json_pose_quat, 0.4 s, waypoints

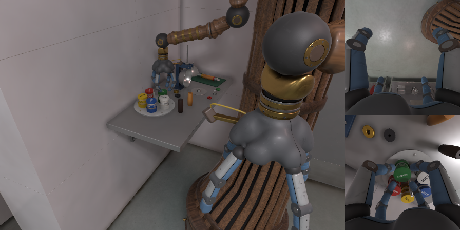R 275 -520 103, 1 2 -100, 74 67 2, 62, tips 0 -40 179, 41 0 178, 1 42 178, -40 0 178. L 398 516 361, 0 0 -100, 0 -100 0, 195, tips 0 110 179, 110 0 179, 0 -110 179, -110 0 179. Base. Camera 657 767 733, -27 -80 -53, -95 33 -1
{"right": {"position": [0.275, -0.520, 0.103], "rotation": [0.002, 0.408, 0.913, 0.010], "gripper": 0.062, "thumb": [0.000, -0.040, 0.179], "index": [0.041, 0.000, 0.178], "middle": [0.001, 0.042, 0.178], "ring": [-0.040, 0.000, 0.178]}, "left": {"position": [0.398, 0.516, 0.361], "rotation": [0.001, 1.000, 0.000, -0.001], "gripper": 0.195, "thumb": [0.000, 0.110, 0.179], "index": [0.110, 0.000, 0.179], "middle": [0.000, -0.110, 0.179], "ring": [-0.110, 0.000, 0.179]}, "base": [0.000, 0.000, 0.000]}

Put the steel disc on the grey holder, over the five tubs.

{"right": {"position": [0.129, -0.514, 0.166], "rotation": [0.015, 0.276, 0.961, -0.010], "gripper": 0.064, "thumb": [0.000, -0.041, 0.179], "index": [0.042, 0.000, 0.179], "middle": [0.000, 0.042, 0.179], "ring": [-0.042, 0.000, 0.179]}, "left": {"position": [0.396, 0.516, 0.361], "rotation": [0.001, 1.000, 0.000, 0.000]}}
